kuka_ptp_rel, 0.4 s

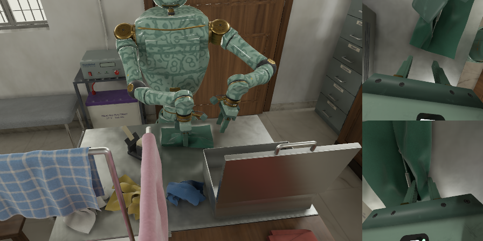R joints 60 -7 -54 66 76 -124 2, 525 42 24, 8 1 -100, 99 7 8, 26. L joints 65 45 -58 99 112 -106 -6, 506 202 89, 2 -27 -96, -100 -7 0, 50. Torso joints 293. Base. Camera 1381 25 769, -81 0 -59, 3 100 -3

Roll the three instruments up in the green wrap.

R: PTP_REL {A1 1.60, A2 -1.59, A3 1.17, A4 -5.33, A5 1.79, A6 0.09, A7 -2.23}
R: GRIP(17.0)
L: PTP_REL {A1 0.02, A2 -0.04, A3 -0.01, A4 -0.07, A5 0.00, A6 -0.02, A7 -0.02}
